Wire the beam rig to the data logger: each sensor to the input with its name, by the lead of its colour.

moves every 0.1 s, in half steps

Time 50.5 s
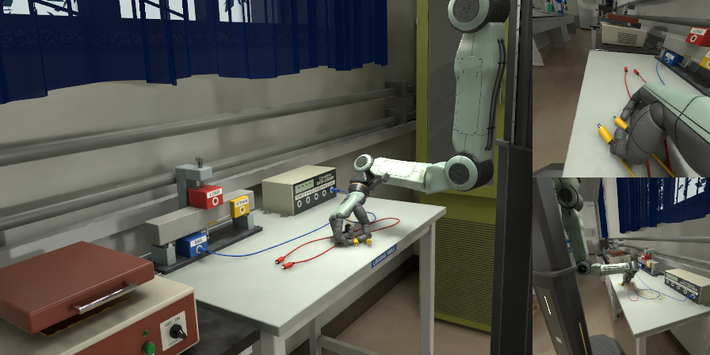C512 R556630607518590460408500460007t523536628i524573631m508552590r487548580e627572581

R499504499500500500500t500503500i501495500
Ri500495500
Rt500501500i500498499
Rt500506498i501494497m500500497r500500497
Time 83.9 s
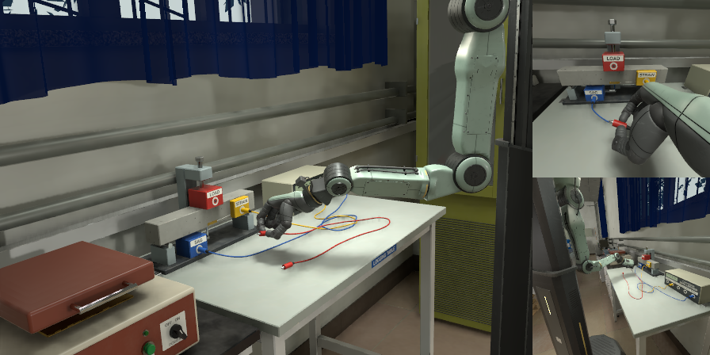C512 R489612587443579478450489586000t522541628i525567631m508554576r486552568e625572579

R481478510501534508500
R479480508502534507500
R479480508500536503500
R476478509499536501500
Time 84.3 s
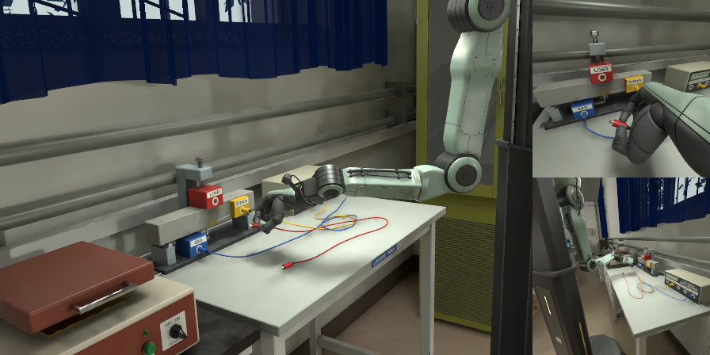C512 R484607590436576494476486596000t522541628i525567631m508554576r486552568e617571577

R475478510499534499500
R477480511497534495500
R476478509495534493500
R476478509494534492500
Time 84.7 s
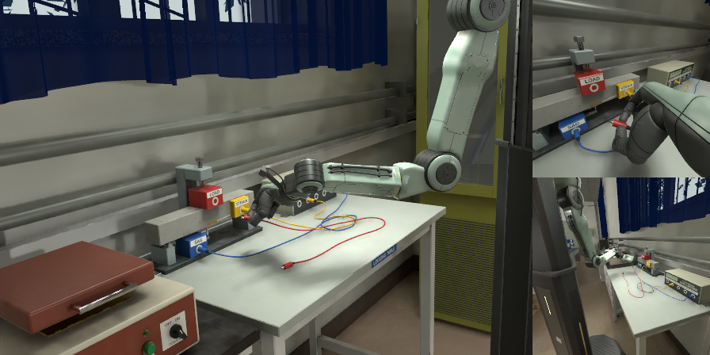C512 R479602592438577510502489599000t522541628i525567631m508554576r486552568e602568573

R477480511491534489500
R475482513488532489500
R475482513488532489500
R475482513488532489500
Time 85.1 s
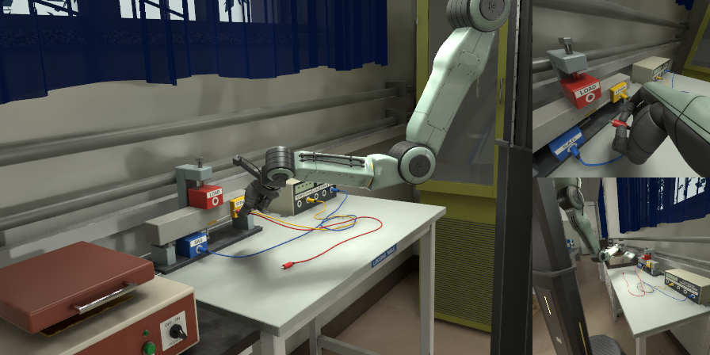C512 R474598595447583518526496596000t522541628i525567631m508554576r486552568e584561570

R474482514485530490500
R474482514484530491500
R475484516484530491500
R474486517484528491500
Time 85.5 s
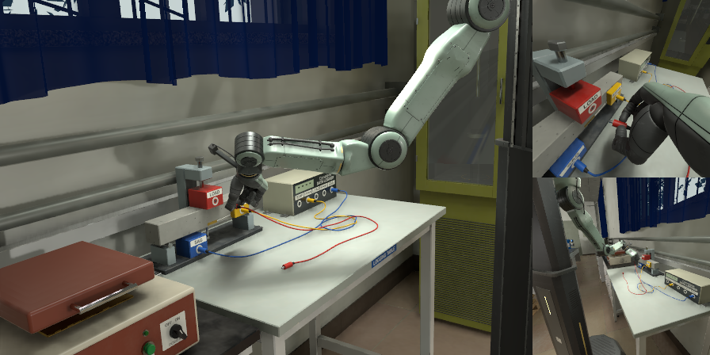C512 R469594599457588520549504587000t522541628i525567631m508554576r486552568e566550570

R475490516486526495500
R478494516487524497500
R485496511491518498500
R491496508496510499500
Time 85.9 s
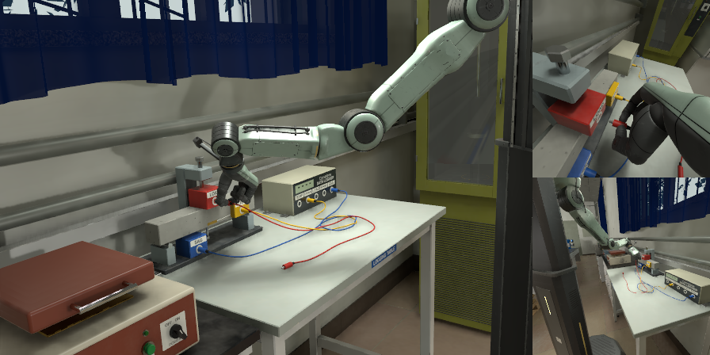C512 R464593602463591519564510576000t522541628i525567631m508554576r486552568e554539572

R496500504499504499500t503509496i502491495
Rt502506498i501494497
Rt502504499i501495498
Ri501495497
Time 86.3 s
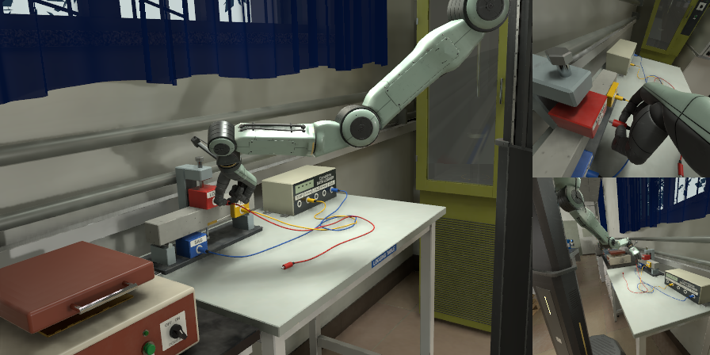C512 R463593603464591519565510575001t522541628i525567631m508554576r486552568e552537573

hold
hold
R493500505
R488498508501500501500
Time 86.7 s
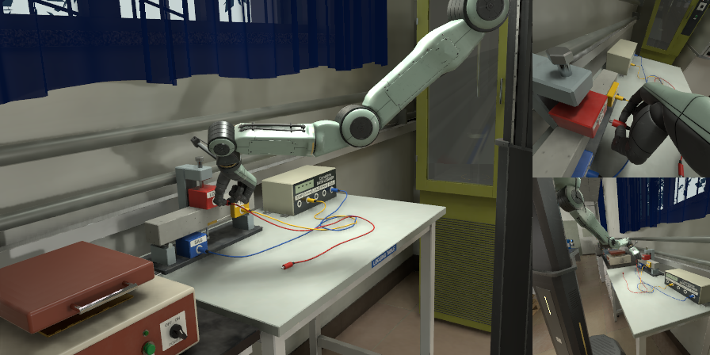C512 R463593603464591519565510575001t523540629i525567631m508554576r486552568e552537573

R485498511
R485500511
R488500508
R492498506
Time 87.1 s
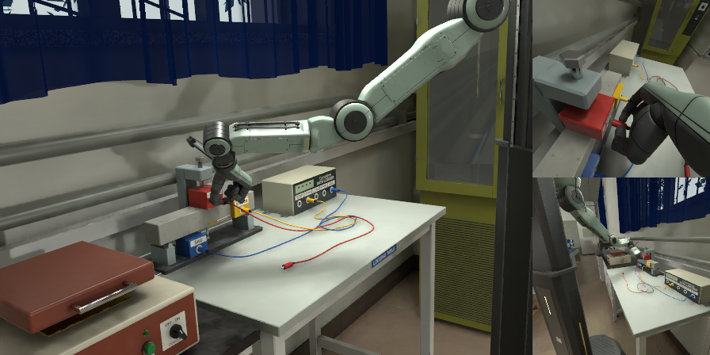C512 R460593605464591519565510575001t523540629i525567631m508554576r486552568e549533573

R495498506
R493500507500500503500t502506497i501494497
Rt502508497i501493496
Rt502508497i501492496
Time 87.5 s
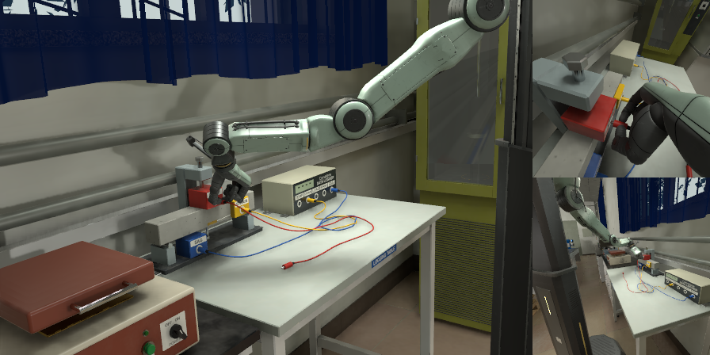C512 R459593606463591519565511575001t522541628i525567631m508554576r486552568e549533574

Rt502509496i501491495
Rt502510496i502490495
Rt503514494i503487493m500500501
Rt504521489i505480487r501499501
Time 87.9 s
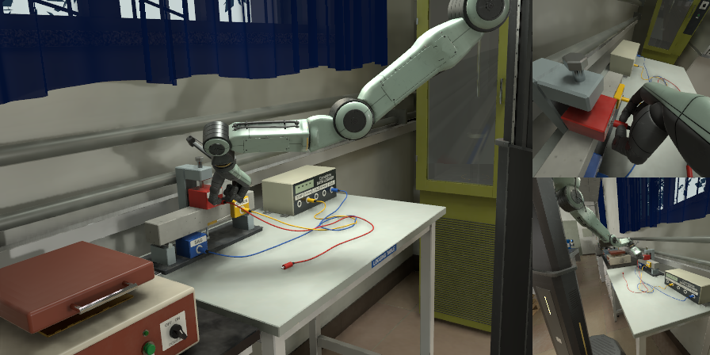C512 R459593606463591519565511575000t522541628i525567631m508554576r486552568e549533574

Rt504525485i504476482
R492500503t505527484i503474480
R492500506i505474481r500500499
R488500511m500500499
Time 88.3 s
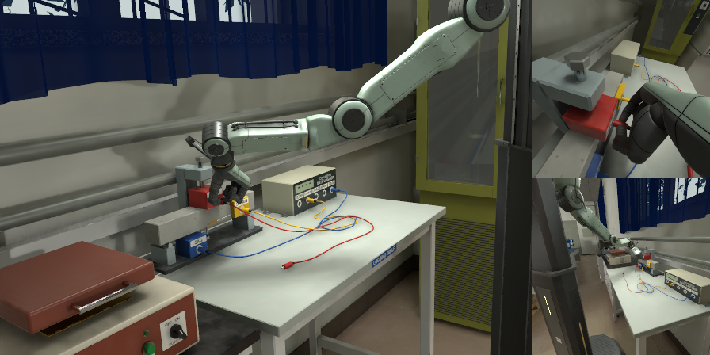C512 R459593606463591519565511575000t522542628i525567631m508554576r487551568e548532574

R485498514
R484498515
R485498514
Rt505526484
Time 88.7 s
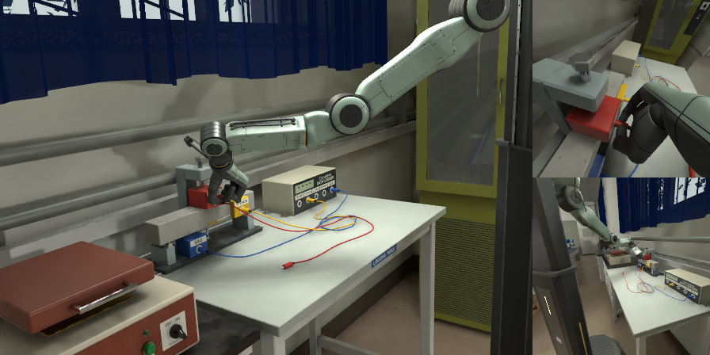C512 R457593607463591519565510575000t521542628i525567631m508554576r487551567e546529574

hold
R488500511
hold
R488500511
hold
R489500509
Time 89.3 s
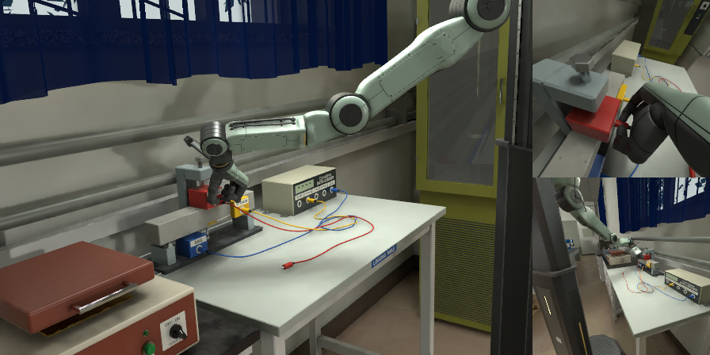C512 R457593607463591519565511575000t521542628i525567631m508554575r487551567e546529574

R493500505
R500500500t504520489i504479487
R500500500t501507497i501492496
Rt499500500i499500500
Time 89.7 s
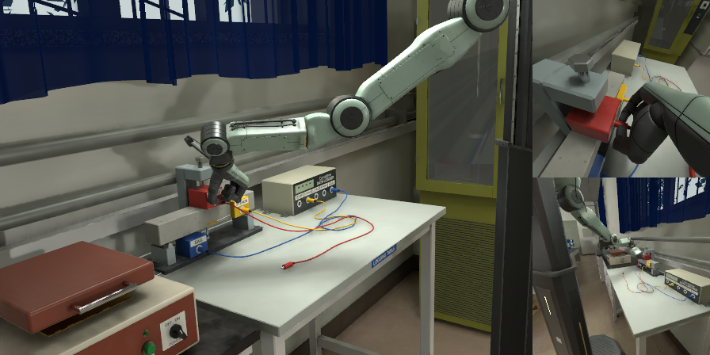C512 R458593607463591519565511575000t521542629i525567631m508554575r487551567e547531574

Rt500499500i500501500
R497502500i500501500
R500504497t500499499i500501499
R504502496t500497499i500503499
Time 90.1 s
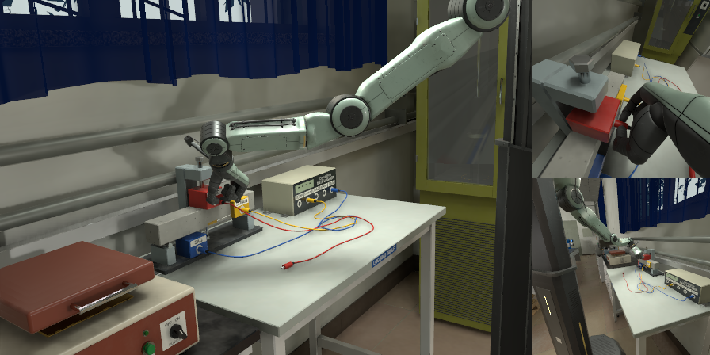C512 R457593607463591519565511575002t521541629i524569632m508554575r487551567e547531574

R509494492t500492501i499508499m500499504r500499503
R518484489t501489502i498512499m500498508r500497507
R529474483t501494501i499508500m500499510r500498509
R534468479t501499499m500499508r500498508
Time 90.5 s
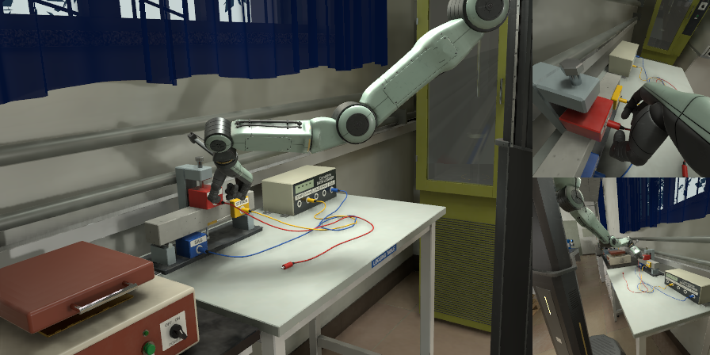C512 R461590604463591519565511575016t521531630i523580630m508552583r487549574e552536573

R529472483t501502499i500499500m500500506r500500505
R518482489r500500503
R508490497
R503498500t500501500m500500501r500500501
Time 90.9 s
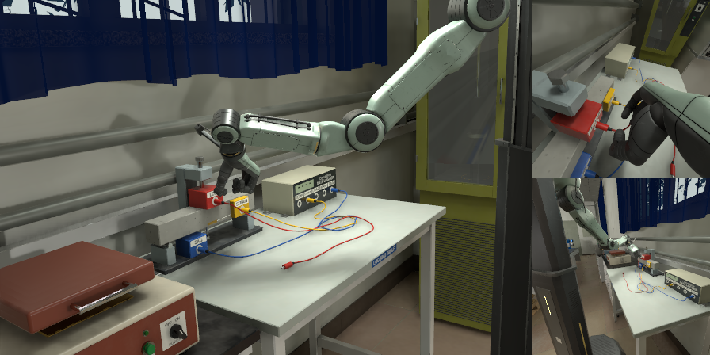C512 R466585601462591519565511575014t522533629i523579631m508552589r487549579e555540572

hold
hold
hold
R507498495500496500500t500499500i500501500
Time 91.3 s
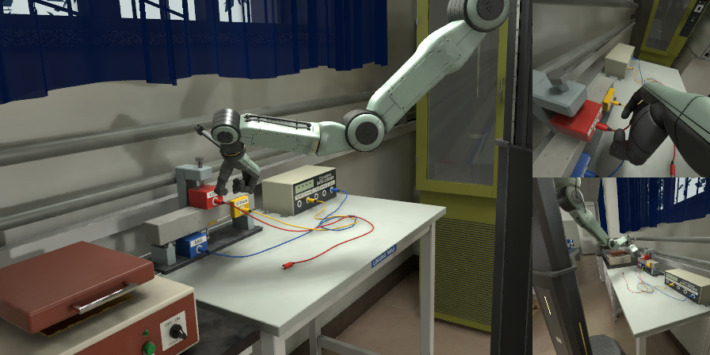C512 R466585601463591519565511575013t522534629i523579631m508552589r487548579e555540572

R514498491501492501500
R526502483502484504500
R540508476499478507500
R549518471498474511500
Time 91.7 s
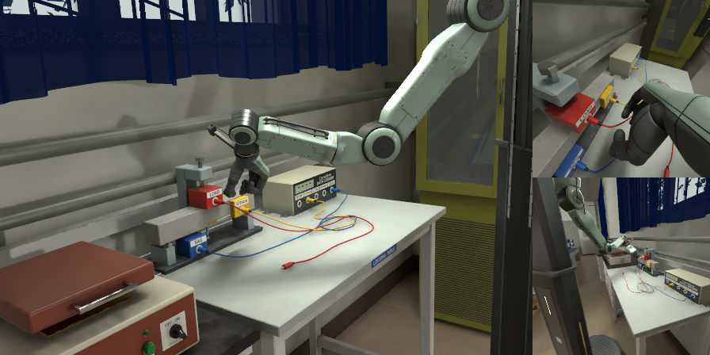C512 R473586597456589513553513584014t522533629i523580631m508552589r487548579e565549571

R555526471498472514500
R558534471497470513500
R559540472497468513500
R559544472499468510500
